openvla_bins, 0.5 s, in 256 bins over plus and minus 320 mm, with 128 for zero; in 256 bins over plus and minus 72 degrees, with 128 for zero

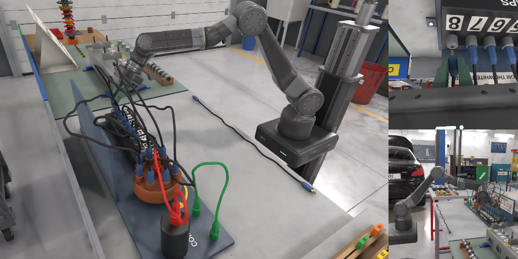R -293 -113 968, -54 84 6, 67 47 -57, 14. Base. Camera 590, 6 -82 -57

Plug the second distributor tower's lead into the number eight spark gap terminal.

128 133 132 128 128 128 1 128 128 128
